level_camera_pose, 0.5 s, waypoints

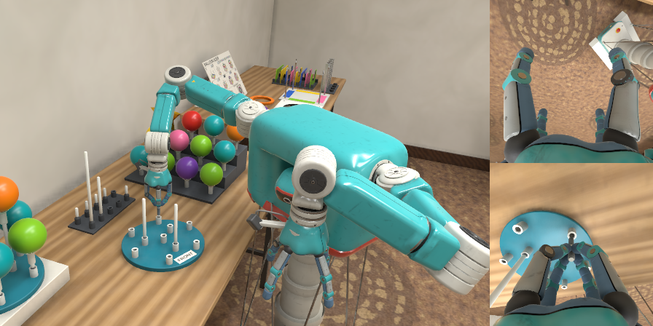R -228 765 1254, 0 100 0, 98 -1 18, 5, tips 0 -9 124, 9 0 124, 0 9 124, -9 0 123. L 134 519 625, 0 100 0, -63 0 78, 126, tips 0 73 123, 73 0 123, 0 -73 123, -73 0 123. Base. Camera 1602, 3 43 90, 100 -7 0
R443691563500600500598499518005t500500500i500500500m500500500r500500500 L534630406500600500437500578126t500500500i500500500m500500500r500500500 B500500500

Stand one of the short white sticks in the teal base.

R443692564501600500598499519000t500510495i486500492m500486492r511500494
